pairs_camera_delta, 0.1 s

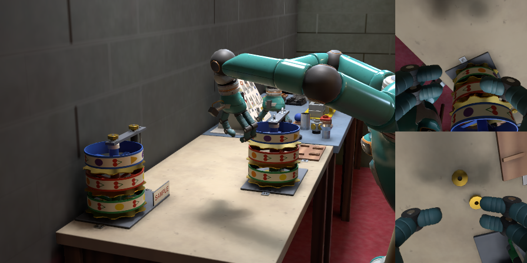R 291 4 2034, 1 97 24, 82 13 -56, 41, tips 0 -30 130, 12 28 131, -12 28 131. L 122 20 1529, 22 90 39, -58 -20 79, 41, tips 0 29 130, 12 -28 131, -12 -28 131. Base. Camera 597, -1 -97 -24

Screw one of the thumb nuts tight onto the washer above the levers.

R: position x=+9 y=+40 z=+26 rotation rx=+0.1 ry=-3.5 rz=-1.1 thumb thumb_x=+0 thumb_y=+0 thumb_z=+0 index index_x=+0 index_y=+0 index_z=+0 middle middle_x=+0 middle_y=+0 middle_z=+0 | L: position x=+0 y=+0 z=+0 rotation rx=+0.0 ry=+0.0 rz=+0.0 grip=+1 thumb thumb_x=+0 thumb_y=+0 thumb_z=+0 index index_x=+0 index_y=+0 index_z=+0 middle middle_x=+0 middle_y=-1 middle_z=+0 | base forward=+0 left=+0 turn_left=+0.0
